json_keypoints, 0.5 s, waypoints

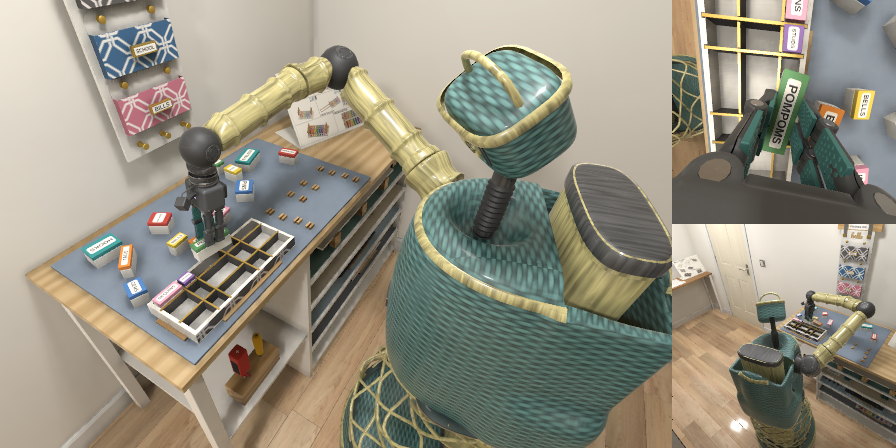R 662 -3 135, 5 12 -99, 89 -45 -1, 27. Base. Camera 195 574 768, 18 -73 -66, -96 -27 3
{"arm": {"points": [656.0, -17.0, 254.4, 640.4, 8.0, 135.6, 682.9, -13.2, 135.1]}, "base": [0.0, 0.0, 0.000]}

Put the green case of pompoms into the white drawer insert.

{"arm": {"points": [668.8, -0.3, 240.4, 652.8, 21.7, 121.7, 693.1, 10.7, 121.5]}}
